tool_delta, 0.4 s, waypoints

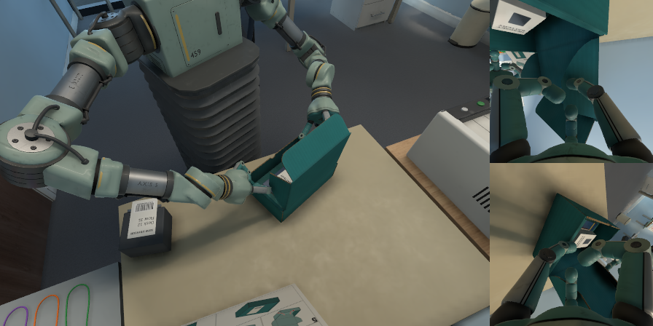R -11 618 361, 51 74 43, 56 -67 48, 10, tips 0 1 145, 16 9 108, -16 9 108. L 191 556 445, -5 35 -94, 89 44 11, 9, tips 0 0 146, 16 -9 108, -16 -9 108. Base. Camera 704, -6 81 58, 100 7 0

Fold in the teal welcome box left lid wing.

R500492507501501500520t500469510i500500499m500500500 L484502537485488504501t500500500i500500500m499499500 B500500500
